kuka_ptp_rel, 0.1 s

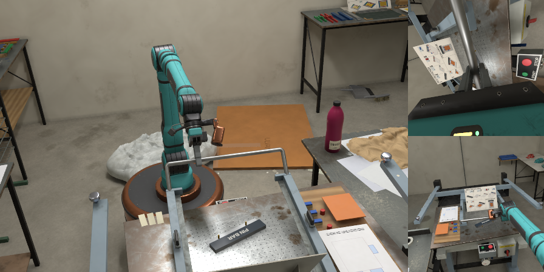R joints 27 -5 101 -5 43 -82, 671 -324 206, 55 -35 -75, -63 41 -66, 16. Base. Camera 1736 -1172 1090, -67 55 -49, 66 75 -6

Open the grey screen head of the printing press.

PTP_REL {A1 -0.04, A2 0.44, A3 -2.70, A4 -0.24, A5 0.20, A6 0.02}
GRIP(0.5)
